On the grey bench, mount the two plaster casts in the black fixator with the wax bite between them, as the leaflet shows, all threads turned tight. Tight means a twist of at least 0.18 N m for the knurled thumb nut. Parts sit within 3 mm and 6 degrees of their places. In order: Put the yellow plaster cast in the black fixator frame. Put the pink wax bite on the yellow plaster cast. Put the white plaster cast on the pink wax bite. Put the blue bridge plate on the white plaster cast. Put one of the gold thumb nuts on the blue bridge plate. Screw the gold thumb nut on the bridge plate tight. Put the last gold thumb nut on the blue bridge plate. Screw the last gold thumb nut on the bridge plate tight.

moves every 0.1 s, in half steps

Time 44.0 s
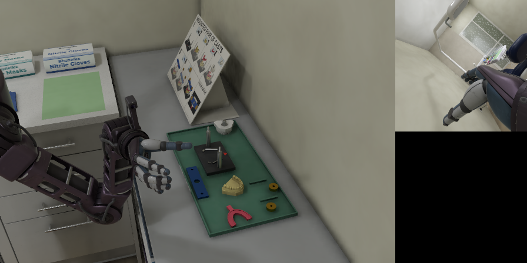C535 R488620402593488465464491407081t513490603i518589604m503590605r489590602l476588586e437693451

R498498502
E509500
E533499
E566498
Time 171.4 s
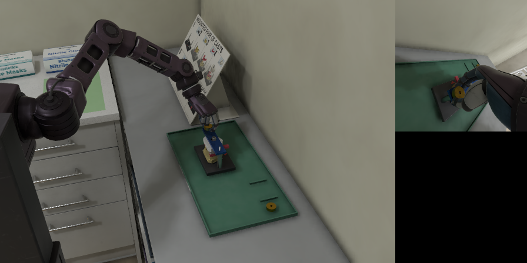C535 R503700545501600500568499426021t512522604i521555605m506556605r492534548l482534544e431622541

R496498498500598500500t502509498i499495499m499495499
R497498497500556500500t499500500i500499500m500499500r500499500l500499500
R499498497502498501500t499497500i500501500m500501500
R498500499501438503500t499495500i500503500m500503500
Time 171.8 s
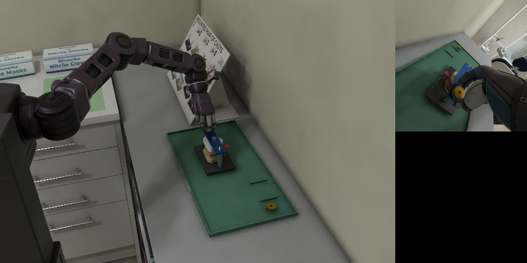C535 R503700545501600500532499405024t512521604i521556606m505557605r492534548l482533544e438629540

R498498499499398502500t500495500i499506500m500505500r500500501l500500501
R497496497498380499500i499506499m500505499r500500502l500501503
R500498496498376499500t501498500i499505499m500504499r500501504l501500503
R500498496498376499500i500502500m500501500r500500503
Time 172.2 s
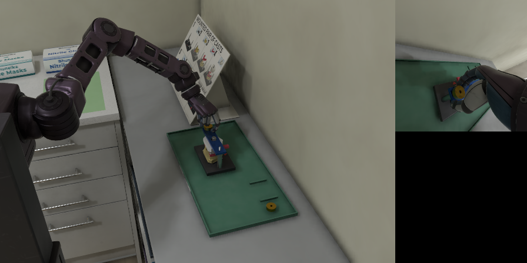C535 R503700545500600500587500451034t512516604i520563605m505563605r492534550l482533546e429617540

R500496496500378500500i500500501r500499503l500500501
R499496497500376500500r500500502l500500501
R496498498500378500500i500499500r500500502l500500501
R496500500502378501500l500500501
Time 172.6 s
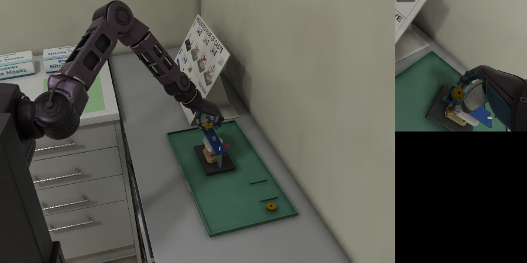C535 R504700545501600499595500530034t512516604i520563606m505563605r492533553l482533547e443602529

R494500499502384501500t500504500i500493499m500495500r499500502l500500503
R495500498502398501500i500494500
R495500498502408501500m500495500
R496500498501430503500t500503500i500496500m500495500
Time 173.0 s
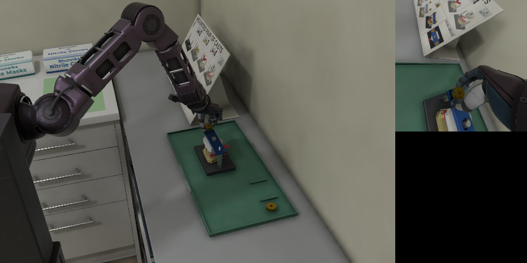C535 R503700545501600499559500581026t512519604i520557605m505559605r491533555l482533550e465597509

R499500497500462500500t500503500i500495500m500495500
Rt500503500i500494500m500501500
Ri499498499m500499499
Rt501508498i499495498m500496498r500501498l500500499
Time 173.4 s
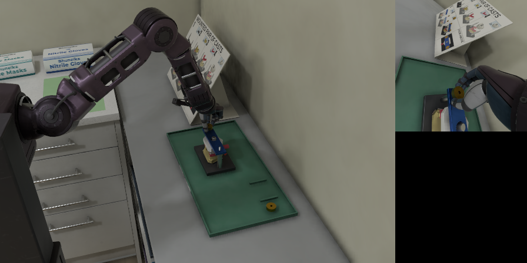C535 R503700545501600500538500593023t512520604i521555606m505557605r491533555l482533550e471598501

R496500498t502514496i498493497m500492497r500500497l501500498
Rt502515496i499492498
R496498498500518500500t502515496i499491497m499492497r500500498l501500498
R496498498500550500500r500500498l501500498
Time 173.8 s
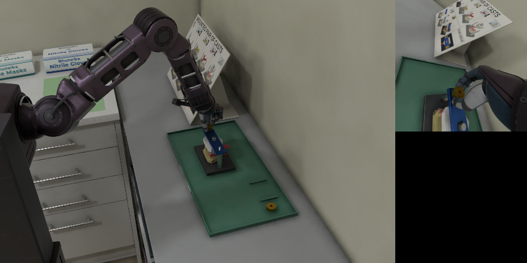C535 R503700545500600500541500591021t512522604i520556605m505556605r491534553l482533548e470598502

R497498501500576500500i498490497r500500498
R497498501500594500500r500500498l500500498
R498498499501606498500
R498498499501612498500r500500498l500500498
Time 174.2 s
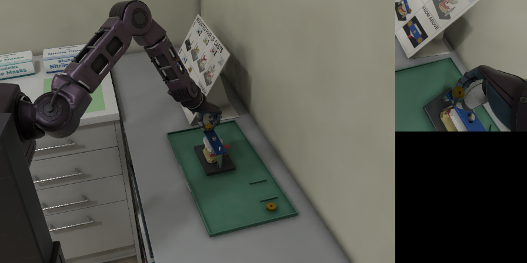C535 R503700545500600500579500561020t512522604i520555605m504555605r492533551l482533546e451599523

R498498499501612498500
R498498499500610500500
R498498499500612500500m501493498r500501498l500501499
R498498499501612498500e450580543
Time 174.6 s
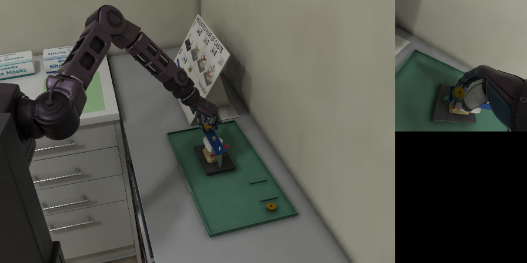C535 R503700545500600500598500480020t512522604i520555605m505555605r492533549l482533544e433610537

R498498499501610498500
R497498501500610500500
R498498499500604500500t502511497i499493498m499494498r500501499l500501499
R498498499500568500500t501504499i500498499m500498499r500501500l500500499
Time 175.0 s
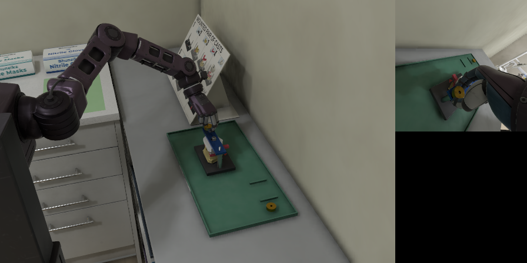C535 R503700545500600500558500419021t512522604i520555605m505555605r492534548l482534544e432624541

R498498499500520500500t500499500i500501500m500501500r500499500l500500501
R498498499500460500500t500497500i500503500m501503500r500499501l500499501
R498498499500410500500t500495500i499505500m500505500
R498496499500384500500t501494500i499506500m500506500r500500503l501499502
